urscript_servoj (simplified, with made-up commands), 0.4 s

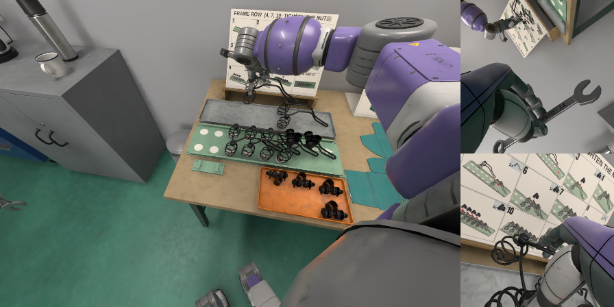R joints 106 52 -96 79 43 -82 99, 600 -426 180, 6 -11 -99, 44 -89 13, 86, tips 14 -4 125, 24 100 125, 6 94 126, -10 42 60. L joints -4 60 13 107 -19 29 -13, 495 343 240, 100 0 0, 0 100 1, 7, tips 14 -37 125, 22 -59 126, 4 -60 126, -10 -41 66. Torso joints 462. Base. Head -30 55. Camera 135 -36 558, 50 -29 -82, -50 -87 0
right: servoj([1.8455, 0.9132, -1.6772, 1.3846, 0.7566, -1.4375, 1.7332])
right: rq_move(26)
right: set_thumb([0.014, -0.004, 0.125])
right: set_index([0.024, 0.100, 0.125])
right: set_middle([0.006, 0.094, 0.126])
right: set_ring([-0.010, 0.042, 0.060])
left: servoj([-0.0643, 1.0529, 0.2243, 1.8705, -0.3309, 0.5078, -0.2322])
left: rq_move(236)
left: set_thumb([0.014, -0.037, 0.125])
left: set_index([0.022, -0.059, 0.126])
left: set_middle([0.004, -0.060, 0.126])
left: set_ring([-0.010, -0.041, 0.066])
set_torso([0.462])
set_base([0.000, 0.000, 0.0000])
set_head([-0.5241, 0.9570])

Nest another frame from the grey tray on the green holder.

right: servoj([1.8916, 0.8133, -1.6576, 1.4922, 0.7847, -1.6267, 1.8306])
right: rq_move(68)
right: set_thumb([0.016, 0.028, 0.126])
right: set_index([0.023, 0.081, 0.127])
right: set_middle([0.006, 0.084, 0.125])
right: set_ring([-0.010, 0.042, 0.059])
left: servoj([-0.0671, 1.0531, 0.2275, 1.8723, -0.3305, 0.5076, -0.2321])
left: rq_move(255)
left: set_thumb([0.015, -0.054, 0.119])
left: set_index([0.021, -0.051, 0.123])
left: set_middle([0.004, -0.052, 0.122])
left: set_ring([-0.010, -0.041, 0.065])
set_base([0.000, 0.000, -0.0002])
